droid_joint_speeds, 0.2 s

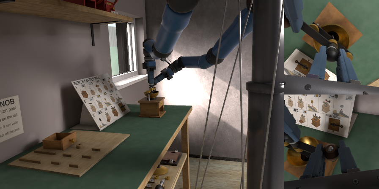R joints 6 44 44 60 -77 96, 740 -93 1001, 29 82 -50, 94 -34 0, 29. L joints -22 55 46 0 -101 91, 675 -19 1016, 0 0 -100, -94 34 0, 23. Torso joints 725. Base. Camera -627 824 1219, 85 -50 -18, -52 -85 -6

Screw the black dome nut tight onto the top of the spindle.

[0.00, 0.02, -0.05, 0.00, 0.01, -0.02, 0.75, 0.00, 0.01, -0.08, 0.00, 0.07, 0.00, 1.00, 0.000, 0.000, 0.000, 0.00]
